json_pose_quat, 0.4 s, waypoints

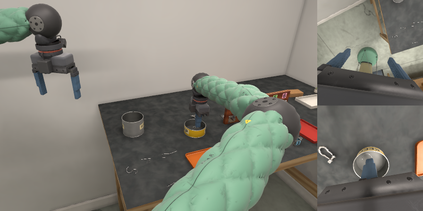R 1010 -327 40, 0 0 -100, -89 -45 0, 0. L 637 79 329, 0 0 -100, 0 -100 0, 110. Camera 83 -378 631, 85 22 -47, 25 -97 -1
{"right": {"position": [1.010, -0.327, 0.040], "rotation": [0.000, -0.852, 0.523, 0.002], "gripper": 0.000}, "left": {"position": [0.637, 0.079, 0.329], "rotation": [0.001, -1.000, 0.000, 0.001], "gripper": 0.110}}

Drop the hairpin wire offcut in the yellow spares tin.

{"right": {"position": [1.010, -0.328, 0.040], "rotation": [0.000, -0.852, 0.524, -0.001], "gripper": 0.022}, "left": {"position": [0.637, 0.078, 0.329], "rotation": [0.001, -1.000, 0.000, 0.000]}}
